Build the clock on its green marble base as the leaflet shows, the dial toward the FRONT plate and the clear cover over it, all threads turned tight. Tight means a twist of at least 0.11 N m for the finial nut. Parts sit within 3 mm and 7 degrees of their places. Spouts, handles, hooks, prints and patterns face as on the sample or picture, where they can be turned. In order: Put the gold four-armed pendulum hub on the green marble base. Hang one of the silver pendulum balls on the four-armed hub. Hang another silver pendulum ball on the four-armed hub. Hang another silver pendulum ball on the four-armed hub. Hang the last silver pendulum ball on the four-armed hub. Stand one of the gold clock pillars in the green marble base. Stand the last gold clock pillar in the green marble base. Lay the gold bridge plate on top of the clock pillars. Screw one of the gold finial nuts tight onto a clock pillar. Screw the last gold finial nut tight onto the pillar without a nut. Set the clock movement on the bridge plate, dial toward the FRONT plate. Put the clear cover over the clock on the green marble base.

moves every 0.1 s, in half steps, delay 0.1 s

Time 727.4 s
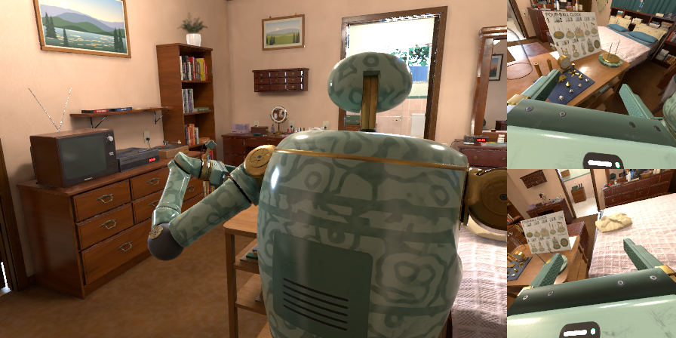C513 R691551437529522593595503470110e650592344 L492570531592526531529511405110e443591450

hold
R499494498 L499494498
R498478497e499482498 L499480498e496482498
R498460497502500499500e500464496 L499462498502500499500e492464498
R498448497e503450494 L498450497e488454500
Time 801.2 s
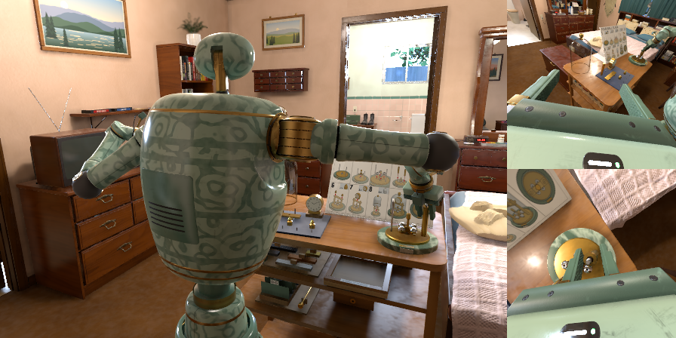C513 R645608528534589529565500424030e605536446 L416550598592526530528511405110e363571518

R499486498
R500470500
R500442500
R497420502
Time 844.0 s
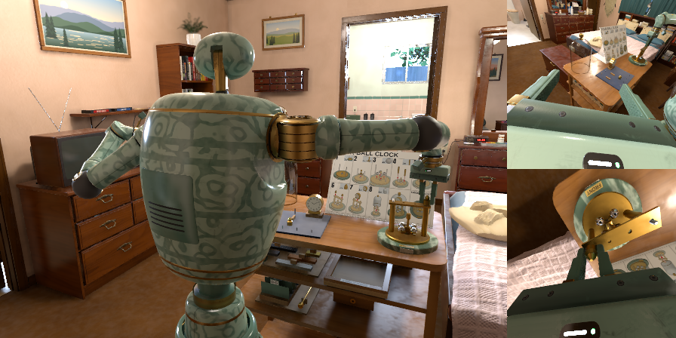C513 R643595526501600500424500565021e605528466 L416550598592526530528511405110e363571518

hold
hold
R498500501500452500511
R498500501500406500500
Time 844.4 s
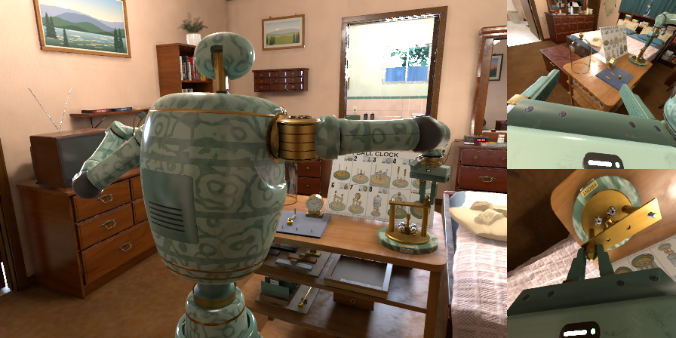C513 R643595526500600500421500561032e605528466 L416550598592526530528511405110e363571518

R500498500500386500500
R500498500500384500500
R500498500500384500500
R500498500500384500500
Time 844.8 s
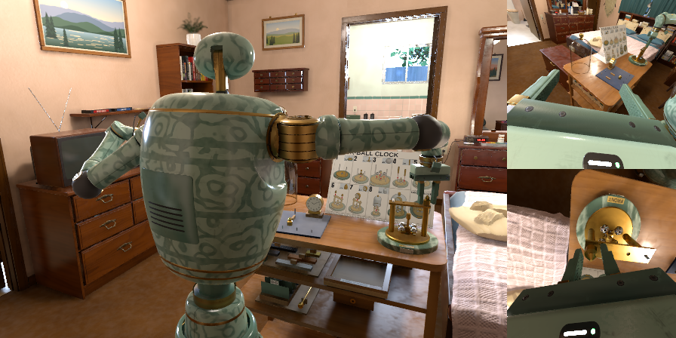C513 R643595526500600500400500494032e605528466 L416550598592526530528511405110e363571518

R500498500500384500500
R501500497500384500500
R501500497500384500500
R499500498500384500500
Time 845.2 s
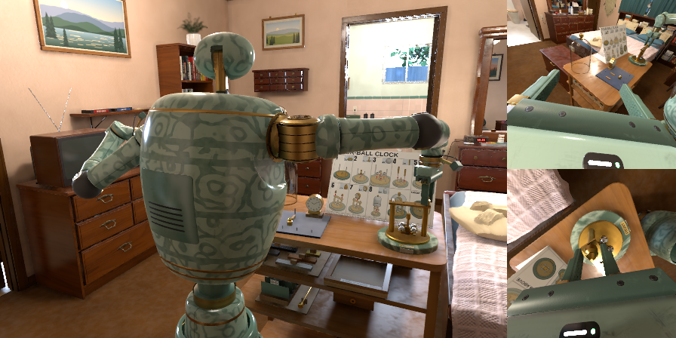C513 R643595526500600500437500422032e605527466 L416550598592526530528511405110e363571518

R498498501500384500500
R500498500500384500500
R502498499500384500500
R502500499500384500500
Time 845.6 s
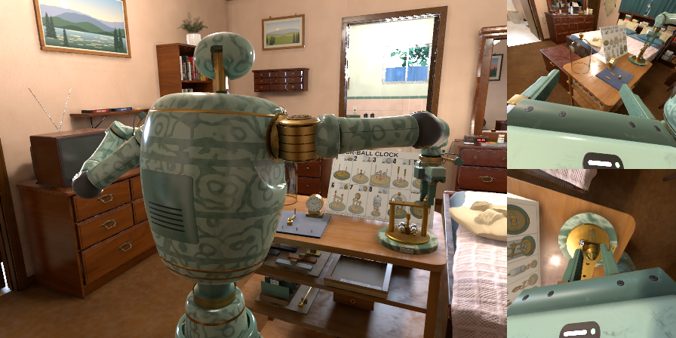C513 R643595526500600500515500401032e604526467 L416550598592526530528511405110e363571518

R500500500500384500500
R498500501501382502500
R500498500501382502500
R500498500500384500500
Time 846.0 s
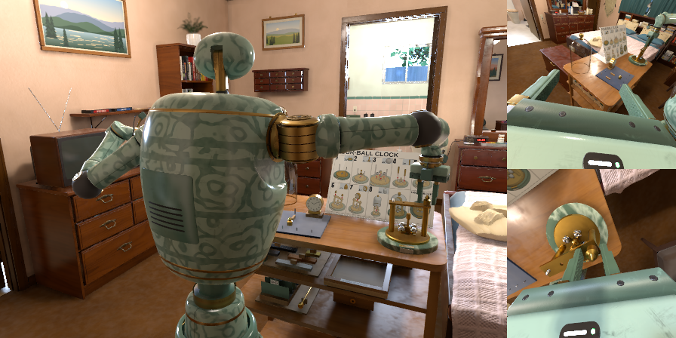C513 R643595527500600500583500445032e604525467 L416550598592526530528511405110e363571518

R499498498502384499500
R499500498500384500500e498488501
R499500498500384500500
R500498500500384500500
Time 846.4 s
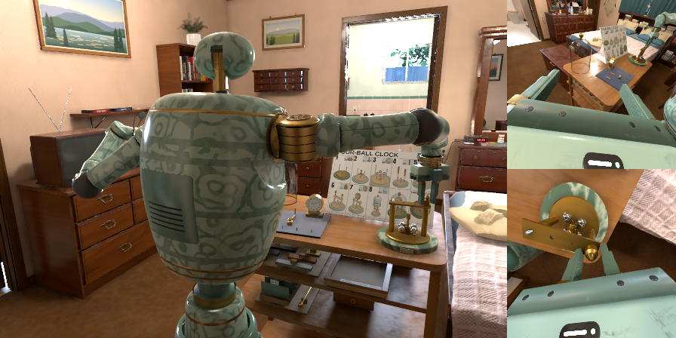C513 R643595526501600500597499525032e604524467 L416550598592526530528511405110e363571518

R500498500500384500500
R500500500500384500500
R500500500500384500500
R500500500500384500500
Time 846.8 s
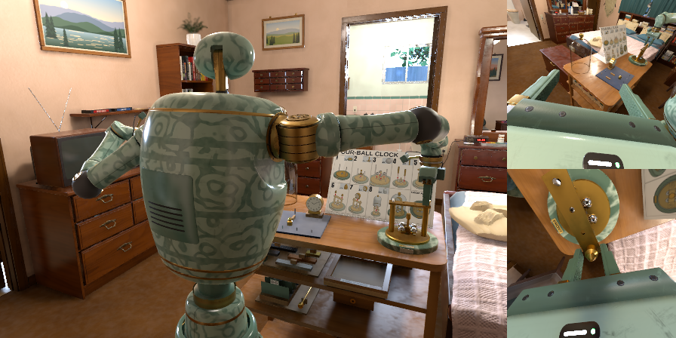C513 R643595526501600500547499588032e604523467 L416550598592526530528511405110e363571518

R500498500500384500500
R499498498498390501500
R499500498498430501500
R500500500
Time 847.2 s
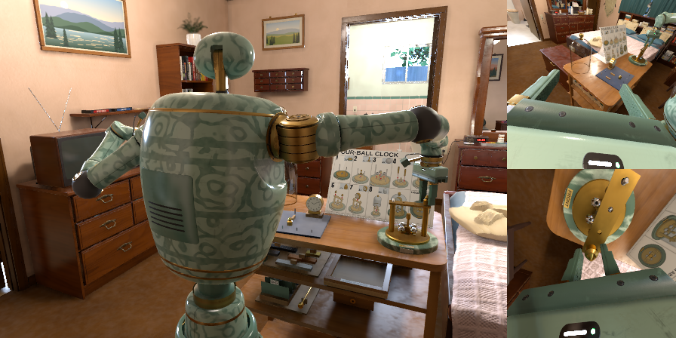C513 R643595526501600500471500596032e604523467 L416550598592526530528511405110e363571518

R500500500500496500500
hold
R499498498500508500468
R500498500500546500500
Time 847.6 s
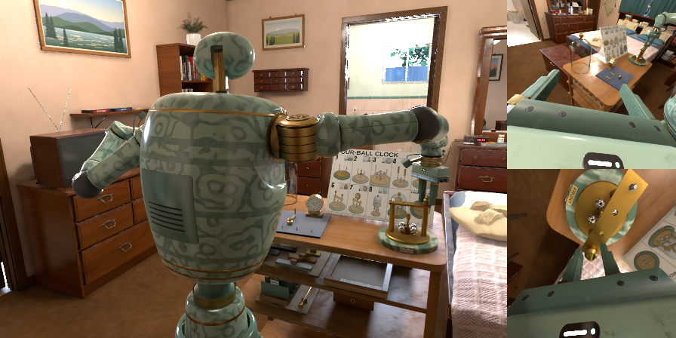C513 R643595526500600500467500594032e604523468 L416550598592526530528511405110e363571518

R500500500500588500500
R500500500500612500500
R500500500500616500500
R500500500500616500500
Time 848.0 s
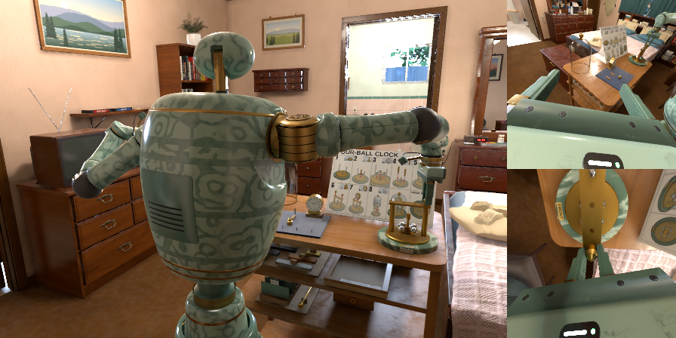C513 R643595526500600500528500596020e604523468 L416550598592526530528511405110e363571518

R500500500500616500500
R500500500500616500500
R500500500500616500500
R500500500500618500500e500498500
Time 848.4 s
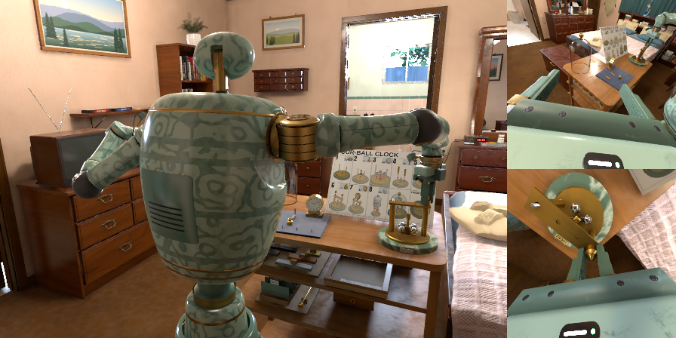C513 R643595526500600500590500545020e604524467 L416550598592526530528511405110e363571518

R500500500499618498500
R500500500499616498500
R500500500500616500500
R500500500500616500500
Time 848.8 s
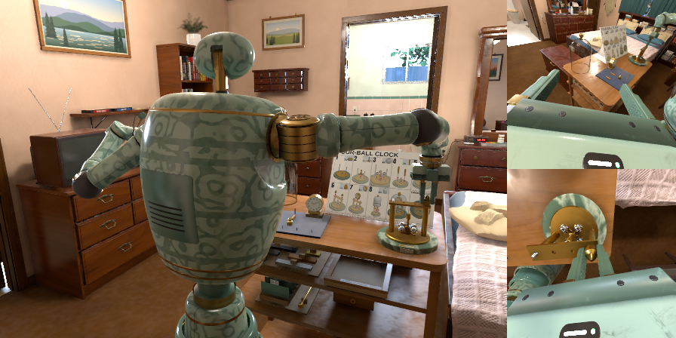C513 R643595526500600500593500463020e604524467 L416550598592526530528511405110e363571518

R500500500500616500500
R500500500500616500500
R500500500500616500500
R500500500500616500500
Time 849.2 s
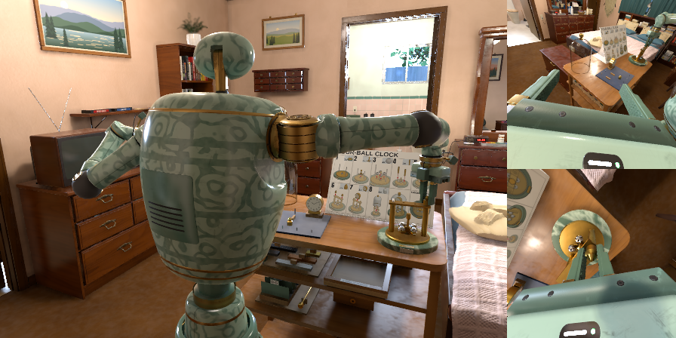C513 R643595526500600501536500407020e604525467 L416550598592526530528511405110e363571518

R498500501500618500500
R498500501500618500500
R498500501500616500500
R498500501500616500500
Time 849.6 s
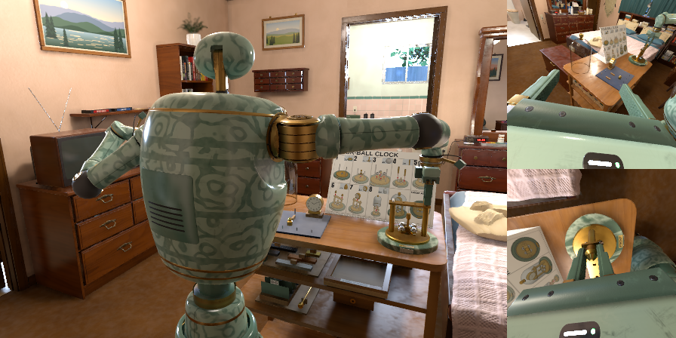C513 R643595526501600501455501411020e605527466 L416550598592526530528511405110e363571518

R498500501500616500500e500498500
R498500501500616500500
R498500501500610500500
R498500501500586500500
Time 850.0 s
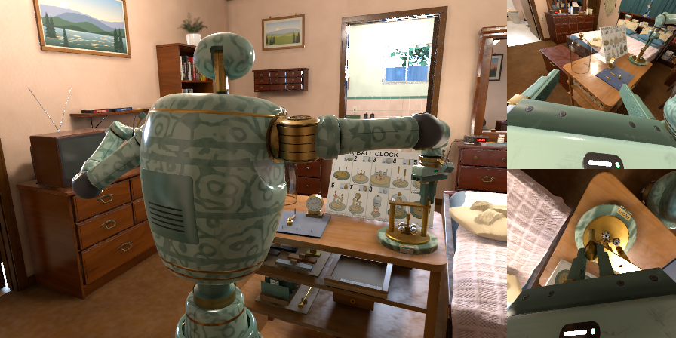C513 R643595526501600500404501473020e605527466 L416550598592526530528511405110e363571518

R498500501500556500500
R498500501500542500500
R498500501500538500500
R498500501500538500500
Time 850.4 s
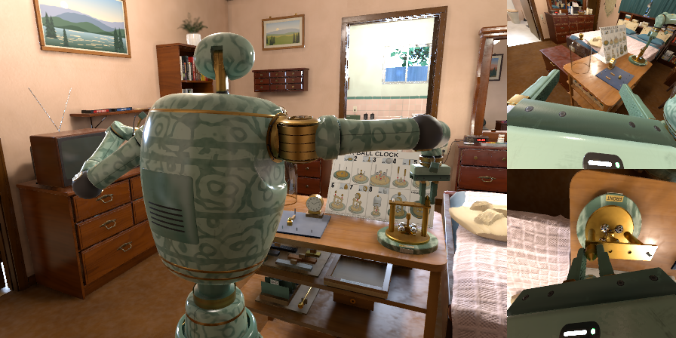C513 R643595526501600500401501515020e605528466 L416550598592526530528511405110e363571518

R498500501500544500500
R498500501500568500500
R500500500500588500500
R500500500500566500500
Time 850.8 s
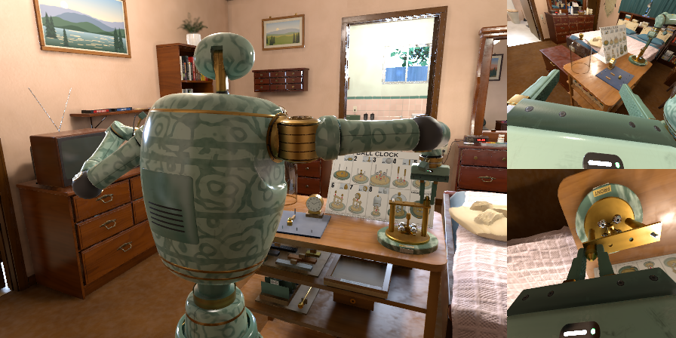C513 R643595526501600500420500560020e605529466 L416550598592526530528511405110e363571518

R500500500500528500500
hold
hold
R498500501500454500512
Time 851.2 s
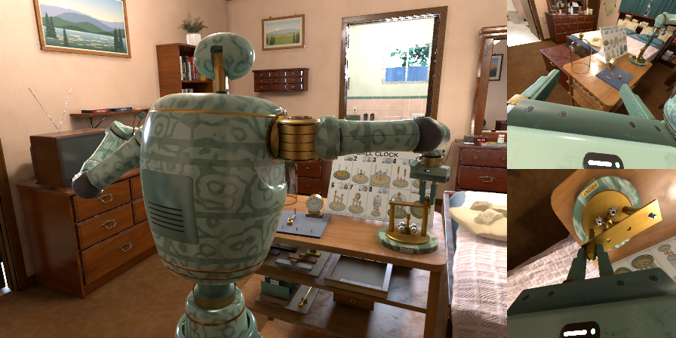C513 R643595526501600500428500569020e605529466 L416550598592526530528511405110e363571518

R498500501500408500500
R500500500500384500500
R500498500500384500500
R500498500500384500500
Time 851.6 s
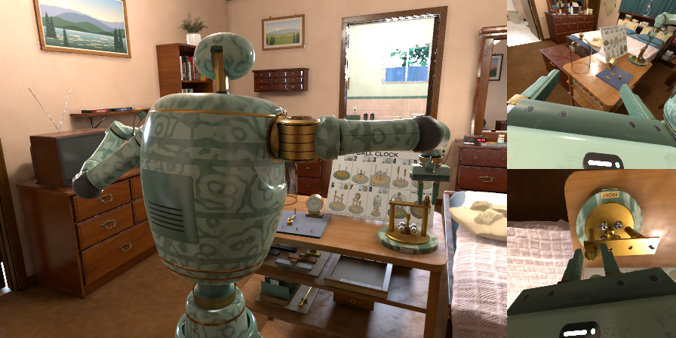C513 R643596526501600500401501514032e605528466 L416550598592526530528511405110e363571518

R500498500500382500500
R500500500500384500500
R500500500500384500500
R499500498500384500500e499488503
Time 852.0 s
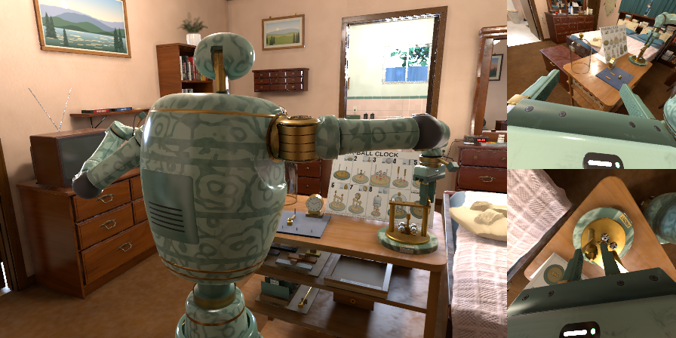C513 R643596527500600500423501436032e605527466 L416550598592526530528511405110e363571518

R500498500500384500500
R500498500500384500500
R499500498500384500500
R501500497500386500500
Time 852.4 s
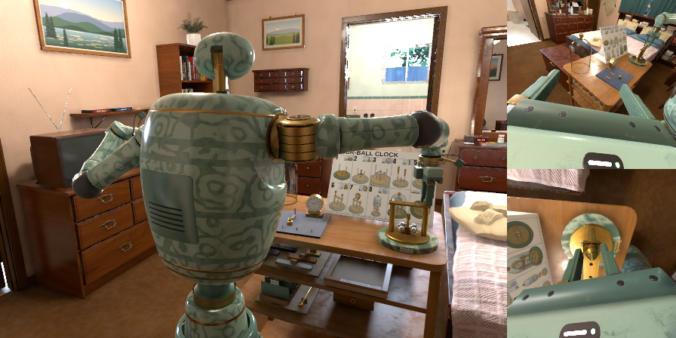C513 R643595527500600500495500400032e604526467 L416550598592526530528511405110e363571518

R502498499500384500500
R500498500500382500500
R500498500500382500500
R499500498500384500500
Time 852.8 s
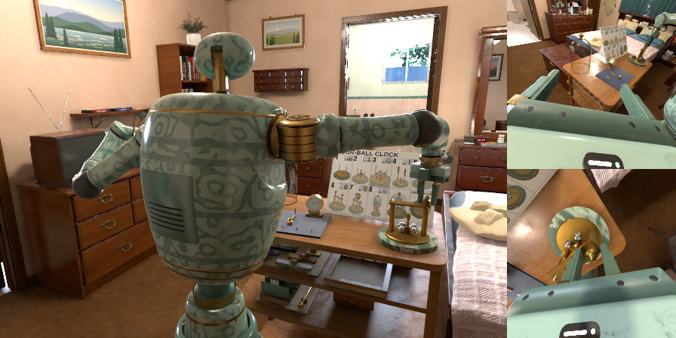C513 R643595526500600500578500437032e604525467 L416550598592526530528511405110e363571518

R500500500500386500500
R500500500501386502500
R500498500501384502500
R500498500500384500500
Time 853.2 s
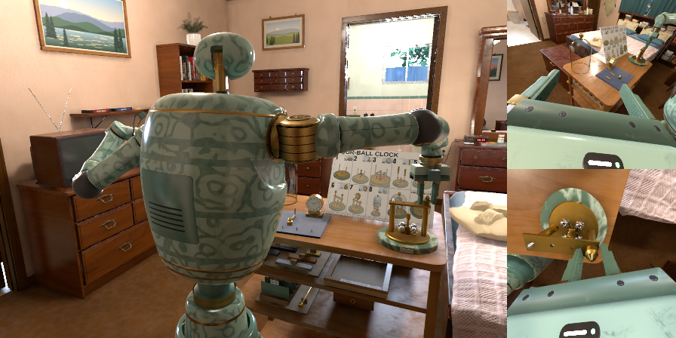C513 R643595526500600500600500504032e604524467 L416550598592526530528511405110e363571518

R500498500500384500500
R499500498500384500500
R499500498500384500500
R500498500500384500500
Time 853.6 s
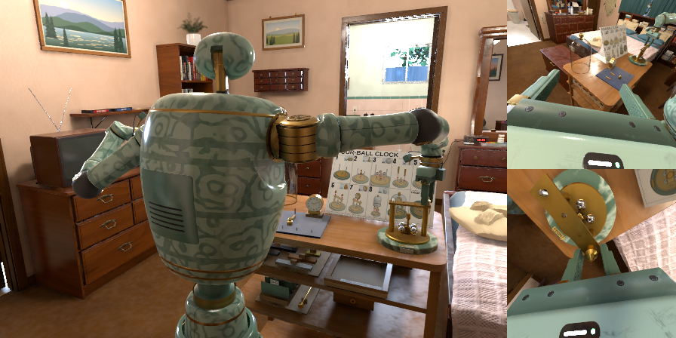C513 R643595526500600500564500577032e604524467 L416550598592526530528511405110e363571518

R500498500501384502500
R500500500500382500500
R499500498500390500500
R499500498500430500500
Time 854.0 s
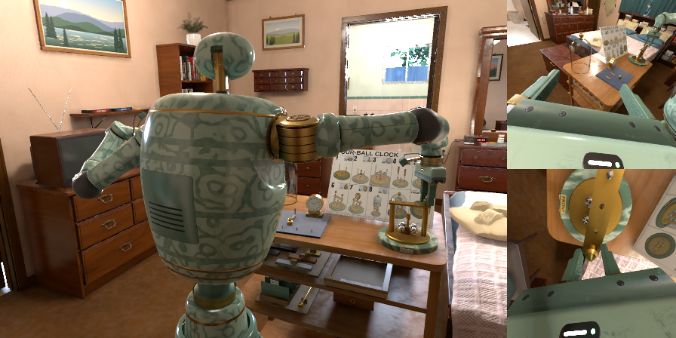C513 R643595526501600500486500599032e604523467 L416550598592526530528511405110e363571518

R500500500500474500500
R500500500500496500500
hold
R499498498500508500468
